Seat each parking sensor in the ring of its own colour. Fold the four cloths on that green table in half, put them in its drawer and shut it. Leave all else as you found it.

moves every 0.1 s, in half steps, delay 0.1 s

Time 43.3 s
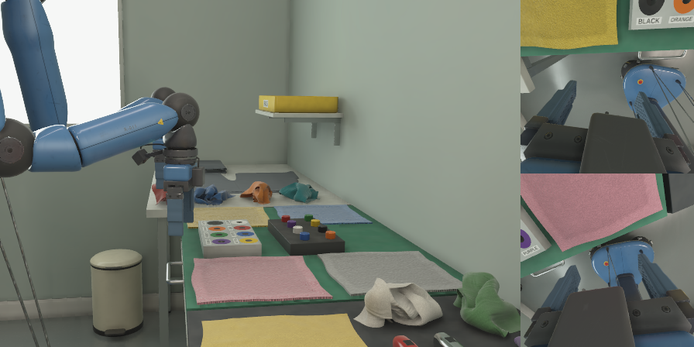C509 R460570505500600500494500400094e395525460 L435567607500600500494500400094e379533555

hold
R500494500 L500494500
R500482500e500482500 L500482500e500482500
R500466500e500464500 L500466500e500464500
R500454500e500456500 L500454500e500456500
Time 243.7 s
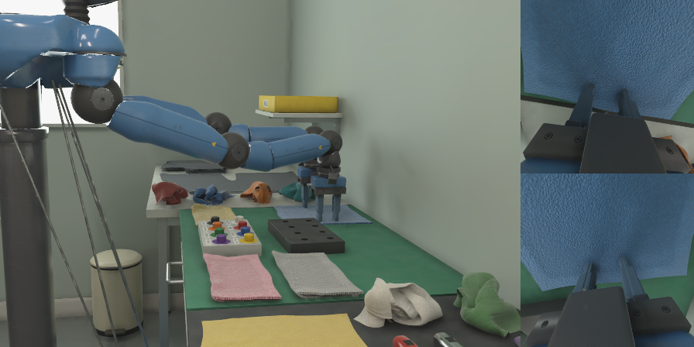C509 R551596628500600500598500518040e481540589 L545596674500600500402500482040e466530664

R500504500500500500495 L500504500500500500494
hold
hold
hold
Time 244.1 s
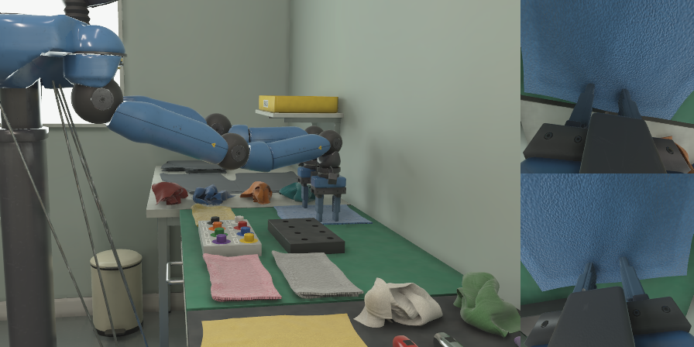C509 R551596628500600500598500518038e481540589 L545596674500600500402500482037e466530664

hold
hold
R500504500498500501495 L500504500498500501496
hold
hold
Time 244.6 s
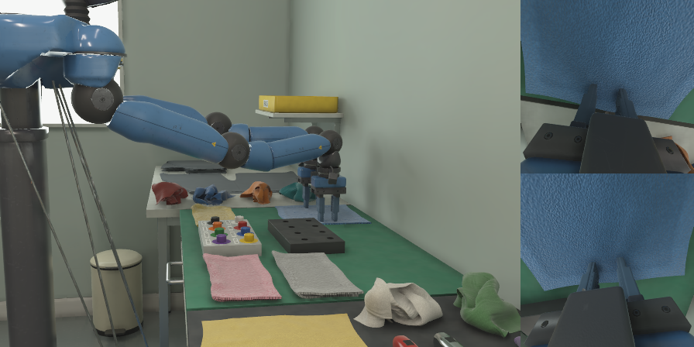C509 R551596628500600499598500518031e481540589 L545596674500600500402500482032e466529664

hold
R500506500500500500496 L498504501500500500494
hold
hold
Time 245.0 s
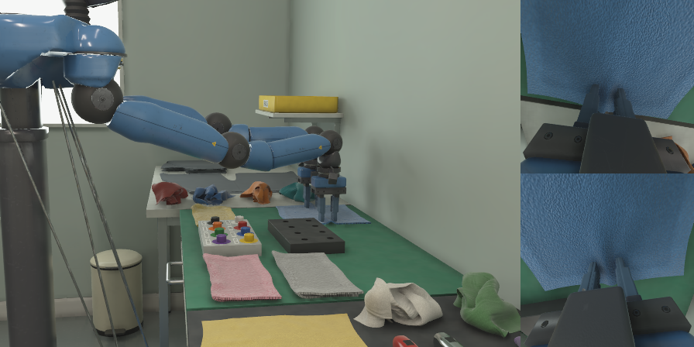C509 R551596628500600500598500518028e481539590 L545596674500600500402500482027e466530664

hold
R499504498501500502494 L500504500501500502496
hold
hold
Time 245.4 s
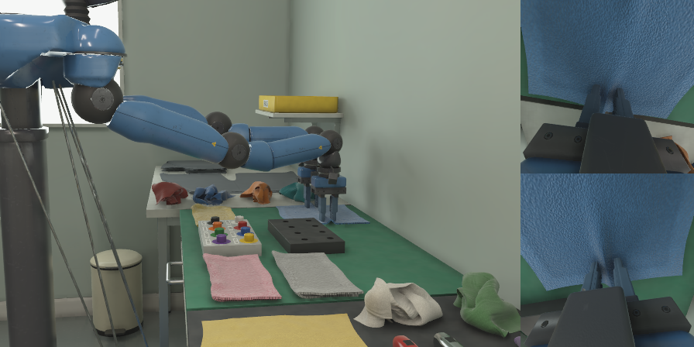C509 R551596628500600500598500518023e481540589 L545596674500600500402500482023e466529664

hold
R500506500498500501496 L500504500500500500495
hold
R497504500500500500500
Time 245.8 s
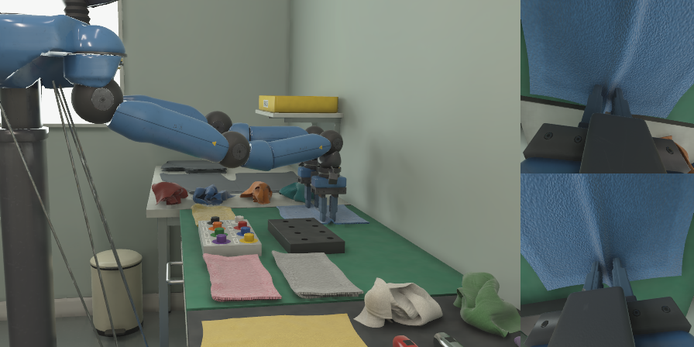C509 R551596628500600500598500518020e481539589 L545596674500600500402500482019e466529664

hold
R499506498500500500495 L500504500500500500495
hold
R500504500
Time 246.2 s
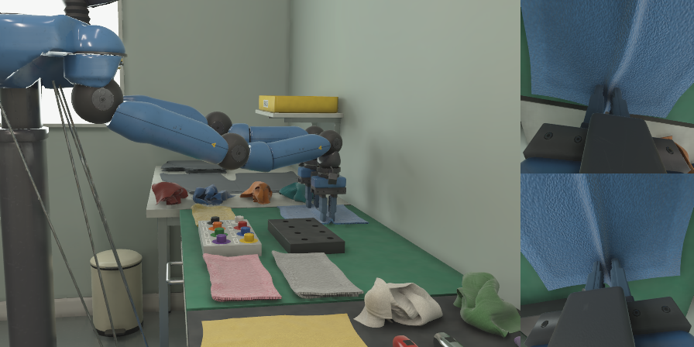C509 R551596628500600500598500518016e481540589 L545596674500600500402500482015e466529664

hold
R500504500498500501495 L498504501500500500496
hold
hold
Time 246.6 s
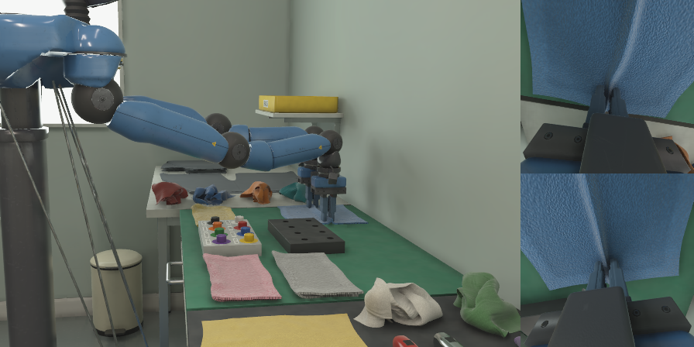C509 R551596628500600500598500518011e481539589 L545596674500600500402500482012e466530664

hold
R499506498500500500494 L500504500498500501494
R499506498500500500494 L500504500498500501494
L498504501
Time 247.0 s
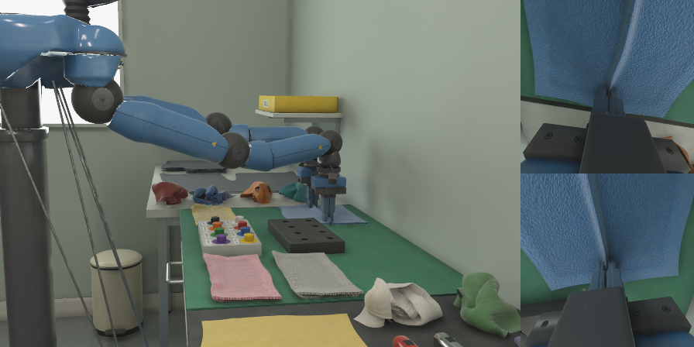C509 R551596628500600500598500518006e481540589 L545596674500600499402500482006e466530664

hold
L498504501501500502500
R499504498501500502490 L498504501501500502490
hold
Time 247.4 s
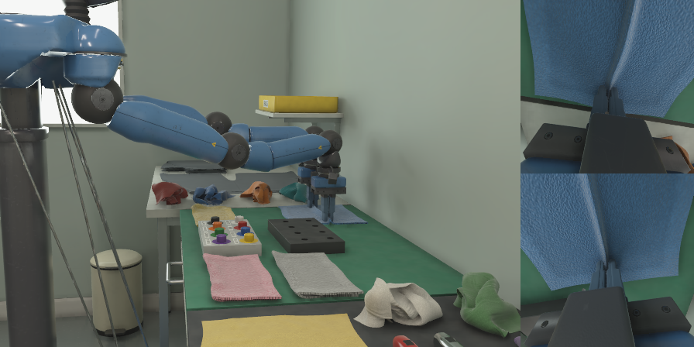C509 R551596628500600500598500518005e481540589 L545596674500600500402500482005e466529664

R499504498498500501500
hold
hold
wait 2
R499502498 L498500501
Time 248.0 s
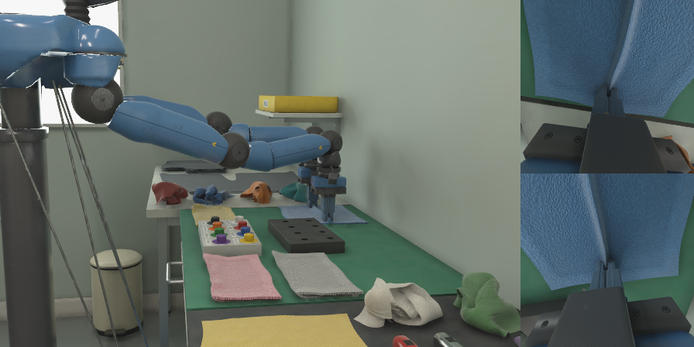C509 R551596628500600500598500518005e481540589 L545596674500600500402500482005e466529664

R499492498e500490500 L498490501e497496500
R500476500e500474500 L500476500e500476500
R500460500e500466500 L500460500e500470500
R497452500e500466500 L497452500e497474500
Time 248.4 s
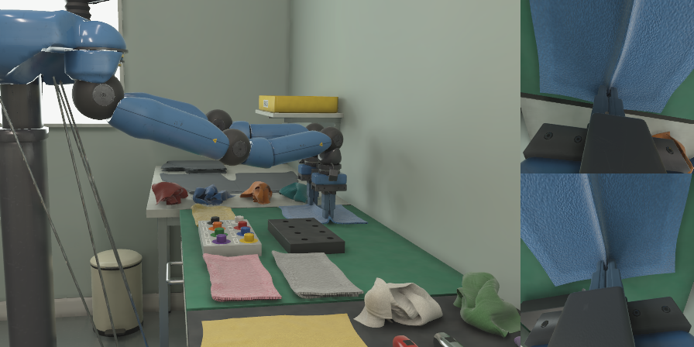C509 R552593628500600500598500518005e481537589 L545593674499600500402499482005e466527664

R497456500e499466498 L498456501e497470500
R500464500e500464500 L500464500e500466500
R500472500e500468500 L500472500e500468500
R500472500e499470498 L500472500e500470500
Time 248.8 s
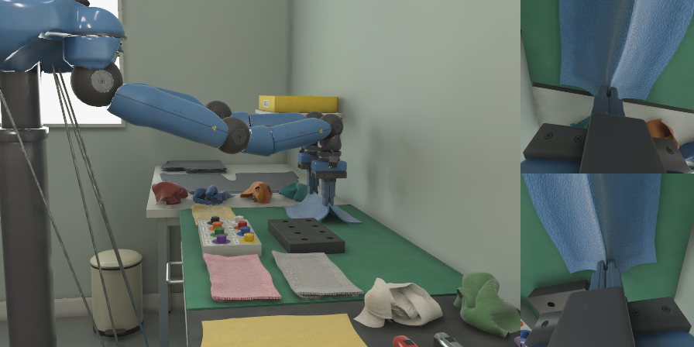C509 R551584628500600500598500518005e481530590 L545584674500600500402499482005e466520664

R499468498e499468498 L500468500e498470501
R499466498e499466498 L498464501e500466500
R499466498e499464498 L497466500e500464500
R499462498e500462500 L500462500e500464500
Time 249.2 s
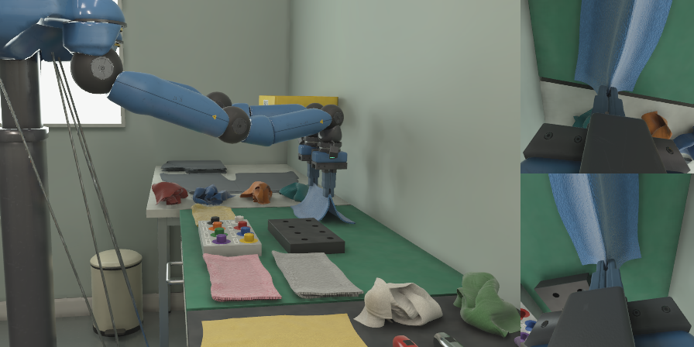C509 R551577628500600500598500518005e481523589 L545577674499600500402499482005e466513664

R500464500e500464500 L500466500e500464500
R500466500e500466500 L500466500e500466500
R500468500e500466500 L500466500e500468500
R500468500e499468498 L500468500e500470500
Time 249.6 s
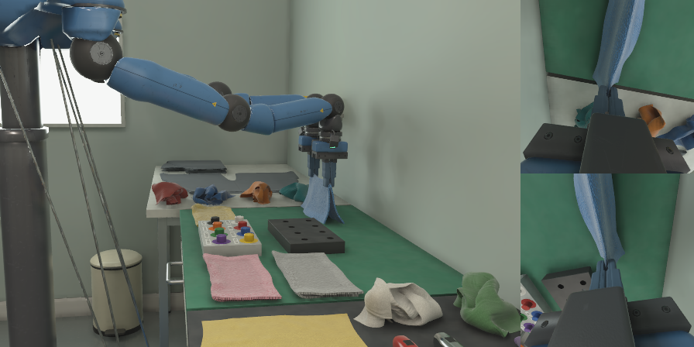C509 R551569628500600500598500518005e481515589 L545569674499600500402499482005e466505664

R499472498e499470498 L498472501e500470500
R497482500e499470498 L498482501e500464500
Re499482498 Le500478500
R500498500 L500498500
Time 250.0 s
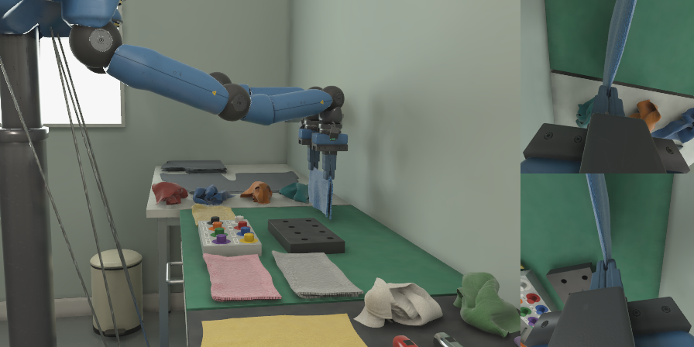C509 R551564628500600500598500518005e481508589 L544564674499600500402499482005e466498664

hold
hold
hold
hold
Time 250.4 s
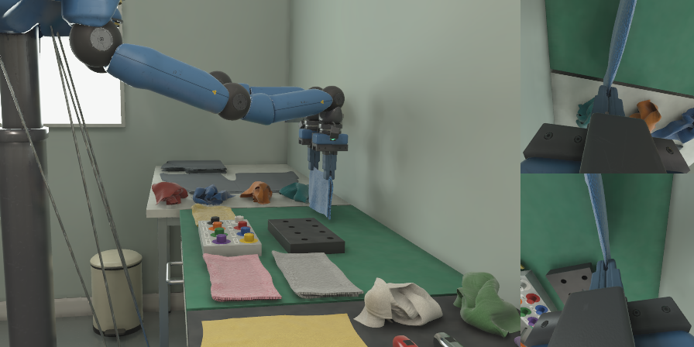C509 R551564628500600500598500518005e481508589 L545564674499600500402499482005e466497664

hold
hold
hold
hold
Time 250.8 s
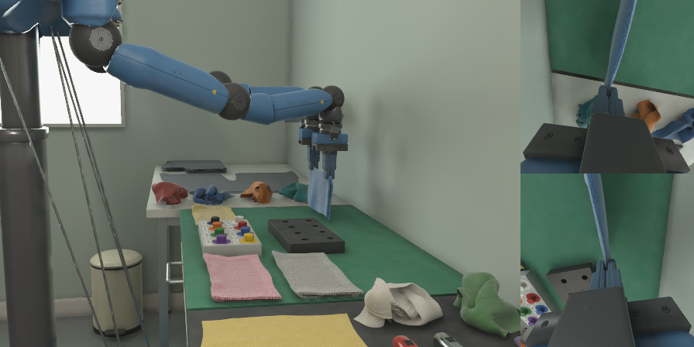C509 R551564628500600500598500518005e481507589 L545564674499600500402499482005e466497664

hold
hold
hold
hold
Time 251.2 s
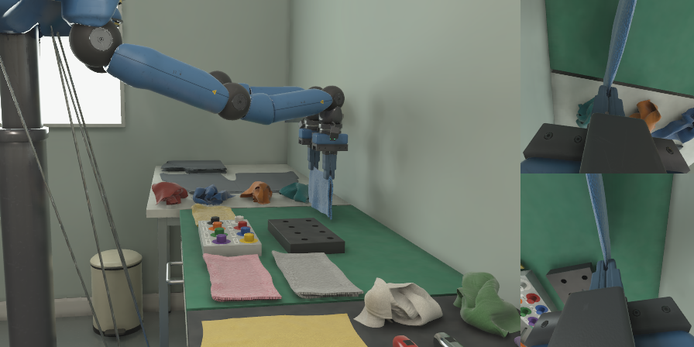C509 R551564628500600500598500518005e481507589 L545564674499600500402499482005e466497664

hold
hold
hold
hold
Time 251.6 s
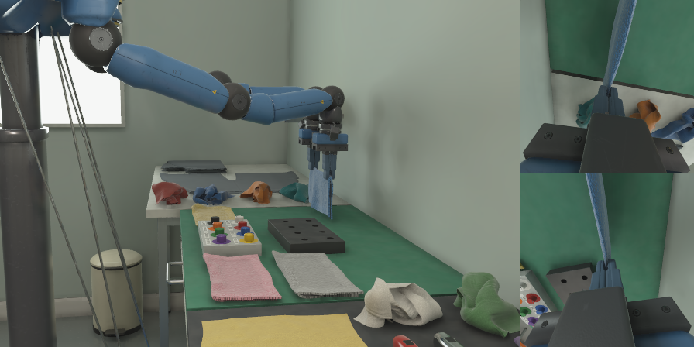C509 R551564628500600500598500518005e481507589 L545564674499600500402499482005e466497664

hold
hold
hold
R492500499500500497500 L493500498500500497500
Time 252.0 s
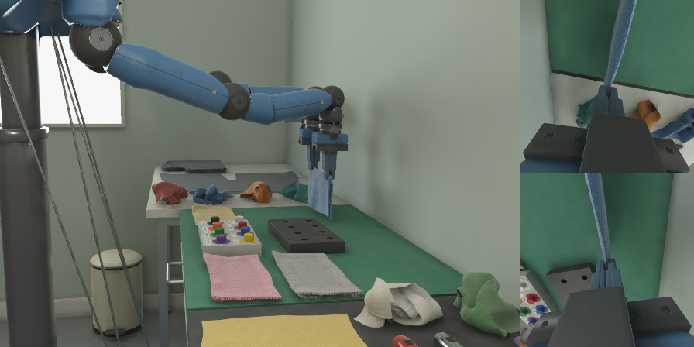C509 R551564628500600500598500518005e481507589 L545564674499600500402499482005e466497664

R482500496501500494500 L482500496501500494500
R479502496502500493500 L474502495502500493500
R475500496502500493500 L471502494501500492500
R471502494501500492500 L470502493501500492500
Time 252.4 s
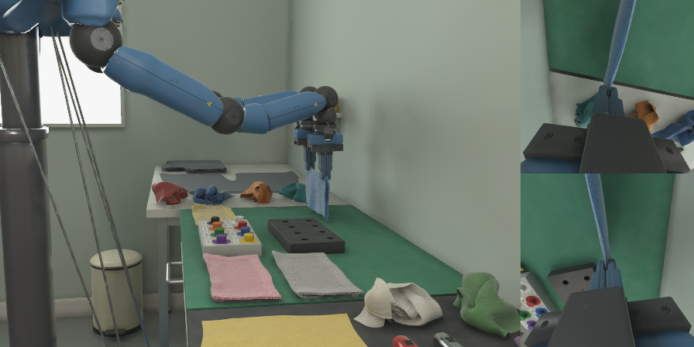C509 R548564627504600501598496518005e477517588 L541564673504600501402504482005e461512663

R470502493501500492500 L467502492501500492500
R470502493501500492500 L467502492503500490500
R471506494500500490500 L468506494503498490500
R471510494500500490500 L469510496503498490500
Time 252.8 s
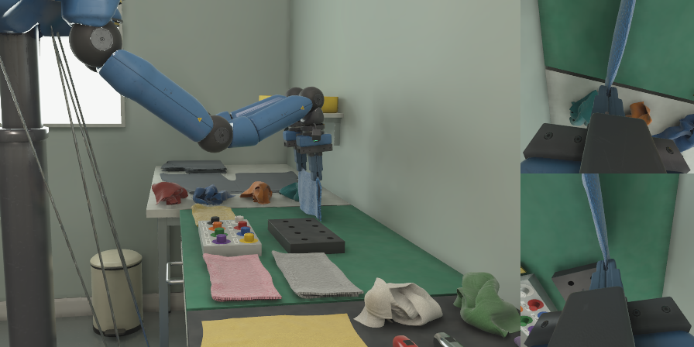C509 R541565626511599502598489518005e470528586 L534565671511599502402511482005e452527661

R472510496502500489500 L471512494502500489500
R474510495502500489500 L471510494502502489500
R474510495503500490500 L469510496503500490500
R472510496503500490500 L468512494503500490500
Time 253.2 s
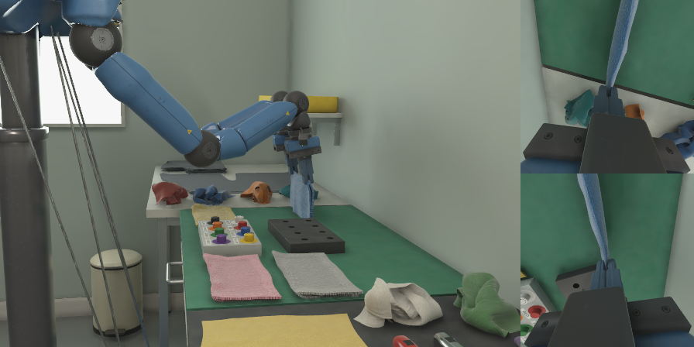C509 R535567624519598503597481518005e462538583 L527567670519598504404520482005e443538660

R468516494502500486500 L467516492500500487500
R464522495501500484500 L462520493502500486500
R461522494502500486500 L461522494504500485500
R461520491504500485500 L461522494502500483500
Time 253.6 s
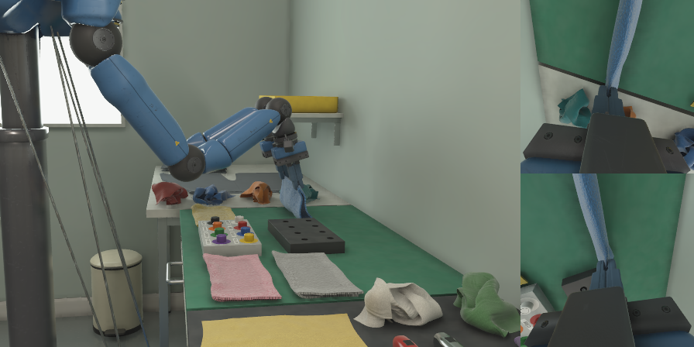C509 R528571623528596505594471517005e453547580 L520571669528596506406529483005e432547658

R462522493502500483500 L462522493502500483500
R465522494502500483500 L465522494504500485500
R466522495504500485500 L468522494504500485500
R468522494502500483500 L468522494502500483500
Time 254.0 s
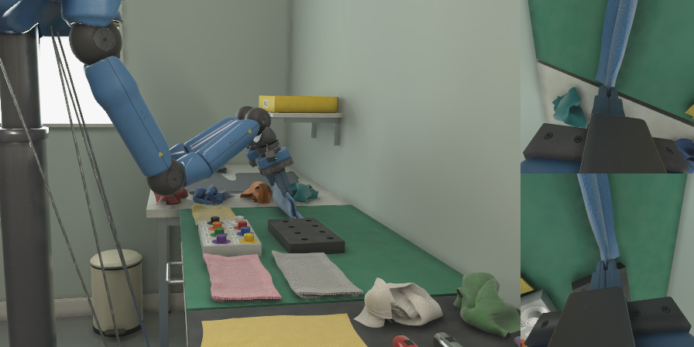C509 R520576622540592507590460517005e440555574 L512576667540591508410540483005e418556657

R470522493502500483500 L468524494502500483500
R471522494502500483500 L471522494502500483500
R472522496502500483500 L472522496504500485500
R472522496504500485500 L472522496504500485500
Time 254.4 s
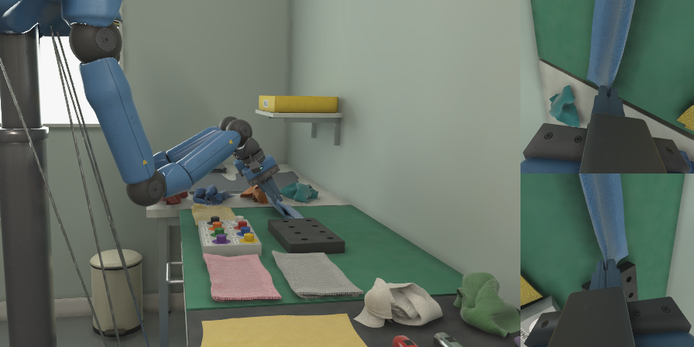C509 R513581620550586509584449516005e429560568 L505581666551586509416551484005e404562655

R474522495504500485500 L474522495502500483500
R475520496504500485500 L476520495504500485500
R475520496502500486500 L476520495502500486500
R474520495502500486500 L475520496502500486500
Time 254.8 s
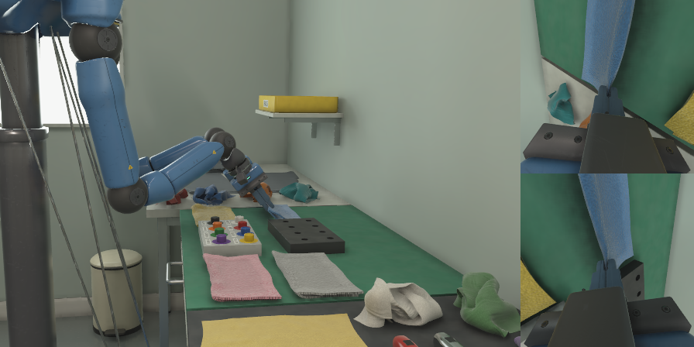C509 R508586620560579511578439514005e419564561 L499586665560579511422561486005e390564654

R472524493502500486500 L472524496502500486500
R471524494503500488500 L468524494503500488500
R469518496501500492500 L468518494501500492500
R471510494 L471510494
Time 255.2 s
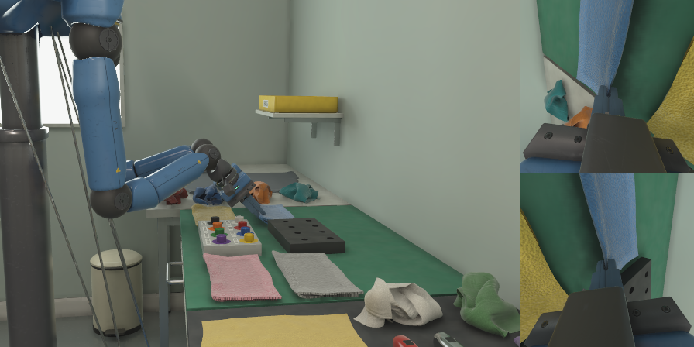C509 R501591618567573512572432513005e411565553 L493591664567573513428568487005e377565653

R482504496 L483506498
R494502499 L494502499
hold
hold
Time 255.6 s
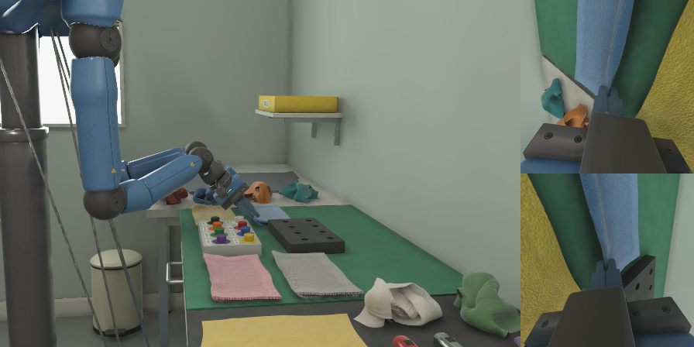C509 R498592618567573512572432513005e408565550 L490592663567573512428568487005e372565652

hold
hold
hold
R500500500 L497498500
hold
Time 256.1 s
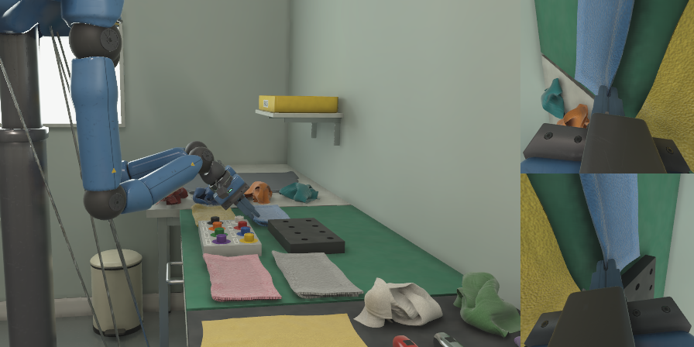C509 R498592618567573512572432513005e408565551 L490592663567573512428568487005e372565652

hold
hold
R500500500500500500515 L500500500500500500515
hold
hold
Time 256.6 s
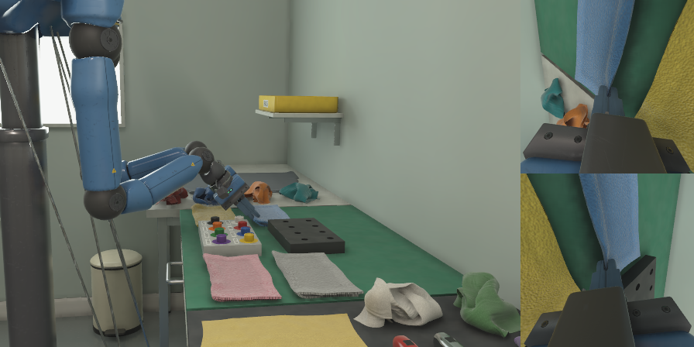C509 R498592618567573512572432513008e409565551 L490592663567573512428568487005e372565652

hold
hold
hold
R497496500501500502500 L497496500501500502500
R492490499499500506500 L492490499499500506500
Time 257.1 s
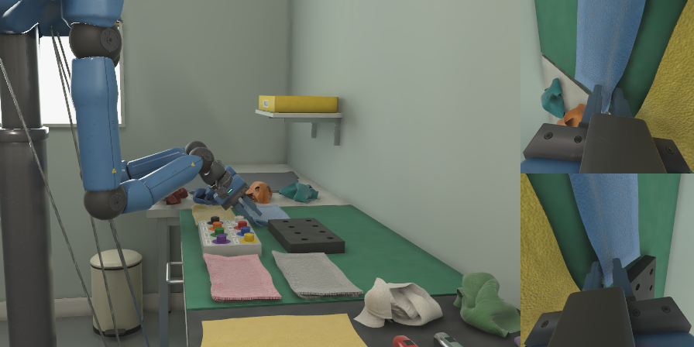C509 R498592618567573512572432513020e409565551 L490592663567573512428568487020e372565652

R486488498499500508500 L488488497499500508500
R486486498499500508500 L486488498499500508500
R486488498497500510500 L486488498499500508500
R486488498497500510500 L486486498497500510500
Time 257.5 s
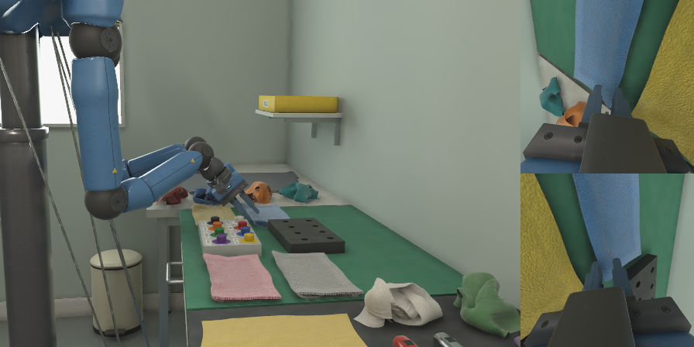C509 R496590617563576512575436514020e409565551 L487590663563576512425565486020e373565652

R490480497498500514505 L492480499498500514505
R499470498497500520500 L499472498497500520500
R506462501497502522510 L504462499495500524510
R504462502495502524500 L504460502495500526500
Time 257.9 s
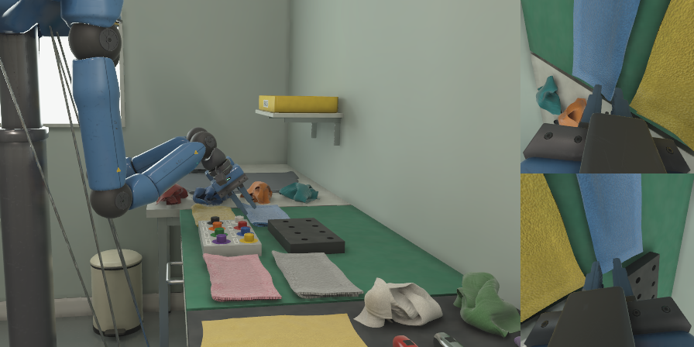C509 R494585617555583510582444515020e412565555 L485585662555583510419556485020e379565653

R514458502495500524515 L515458504495500524515
R534456505496498518500 L534456505496500518500
R546454508496500515505 L546456508498500514505
R552454509498500514500 L550454510498500514500
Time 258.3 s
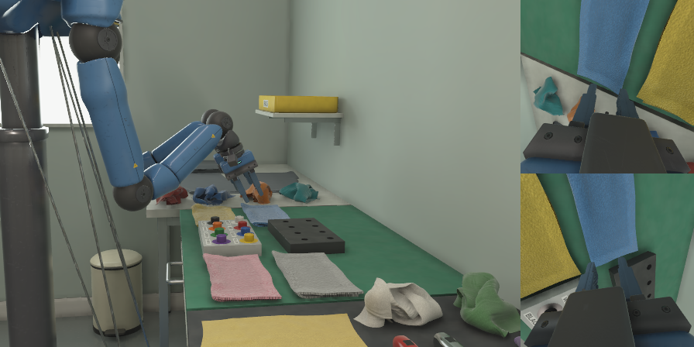C509 R498576618541591508589459517035e424562565 L489576663541591507411542483035e397563654

R540464507498500511500 L539464509498500511500
L518482504
R500496500 L502496499
hold
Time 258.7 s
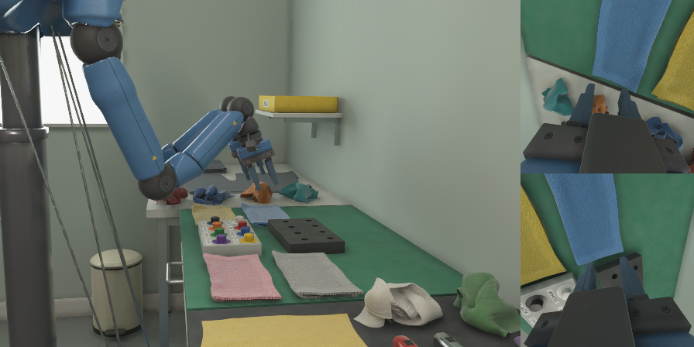C509 R506569619533594506593466517040e435558572 L497569665534594506408534483040e411559656

hold
hold
R503500500
R503500500 L503502500
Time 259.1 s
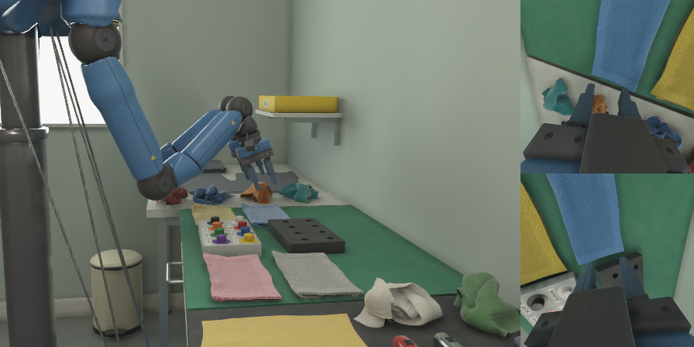C509 R505569619534594506592466517040e435558572 L497569665534594506408535483040e411559655

R501500502
hold
hold
hold
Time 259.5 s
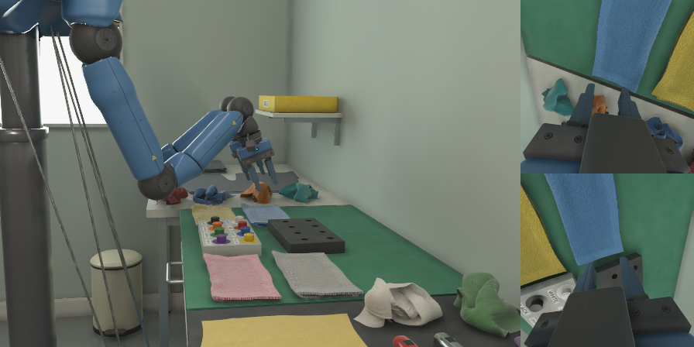C509 R506569619534594506592466517040e435557572 L497569665534594506408535483040e411559656

B499500500
B493501498
B481503495
B468505493
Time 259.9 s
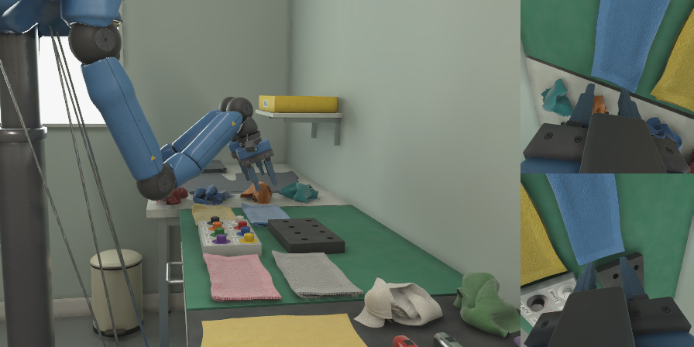C509 R505570619533594506593466517040e434557572 L496570664534594506408534483040e410559655

B456507491
B447509488
B442511486
B441511486
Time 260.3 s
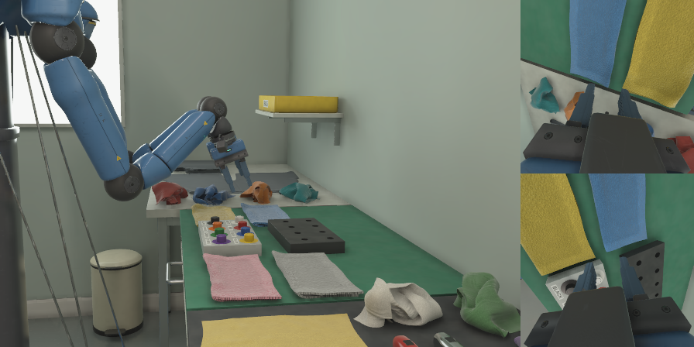C509 R484569612534594505593466514040e415557569 L477569658534594505407535486040e394559652

B442510487
B447509488
B455508490
B466506492
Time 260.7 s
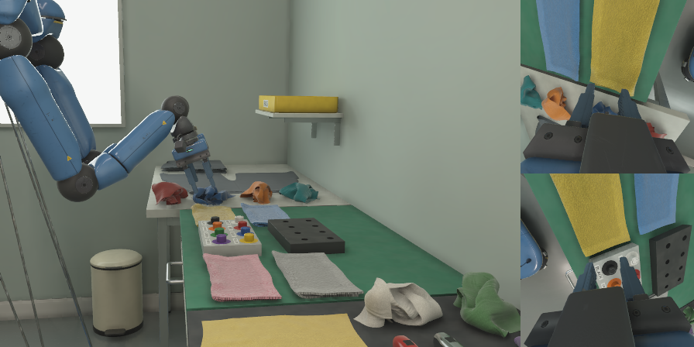C509 R459569606534594504593466510040e388558565 L454569652535594504407535490040e371559649

B478504495
B491501498
hold
hold
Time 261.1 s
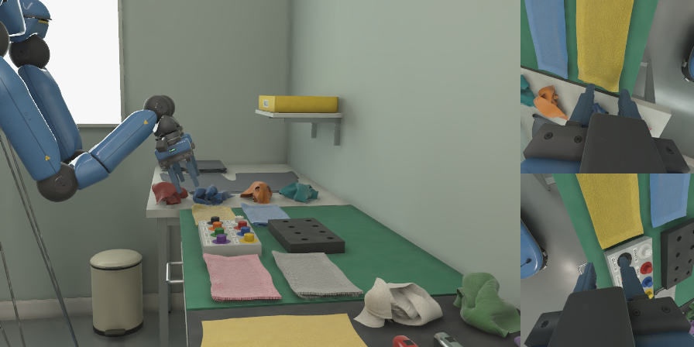C509 R451569604534594503593465509040e377558564 L447569650535594503407535491040e361559649

R502502499
hold
hold
hold
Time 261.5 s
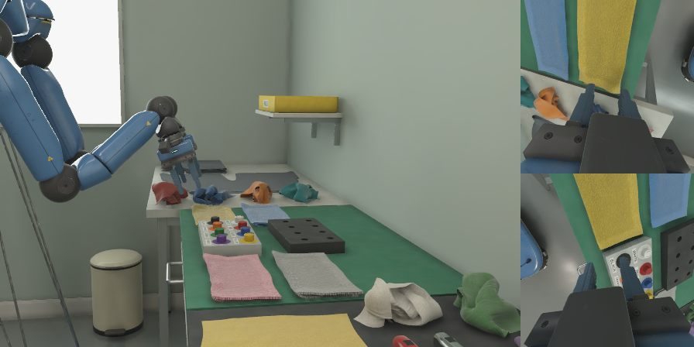C509 R452569604534594503594466509040e377558564 L448569650535594503407535491040e361559648

hold
hold
R484508469500496497500
R467516440501494494496
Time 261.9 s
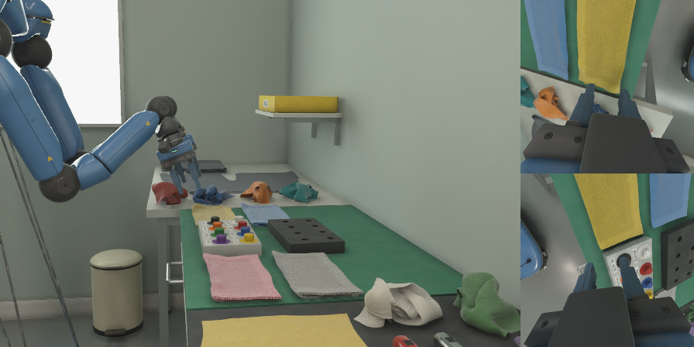C509 R452569604534594503593466509040e377558564 L448569650535594503407535491040e361559648

R462520429501492494500
R462518429501492494494
R463520430501492494500
R467524432501494494500
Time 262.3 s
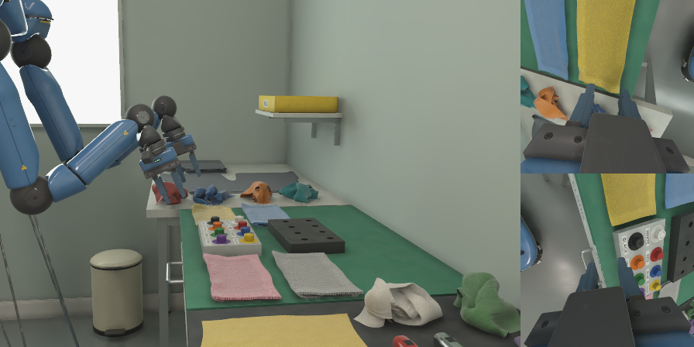C509 R443574588538592507591461514034e365563553 L447569650535594503407535491040e361559648

R478540444501496494500
R489558456499500496497
R493566460499500496500
R493568460501500494500
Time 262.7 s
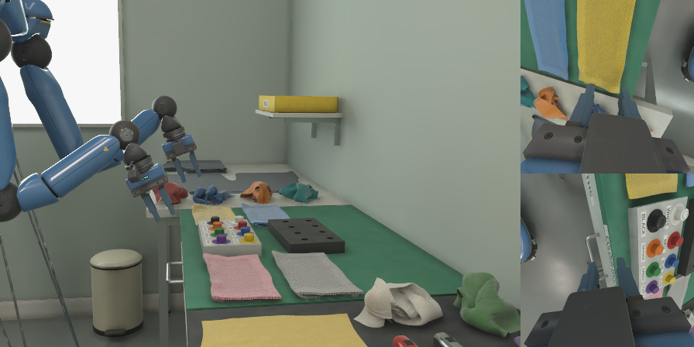C509 R440584576541591508589458516031e351565544 L447569650535594503407535491040e361559648

R493568460
R493566460499500496497
R493566460501500494500
R494562462501500494500
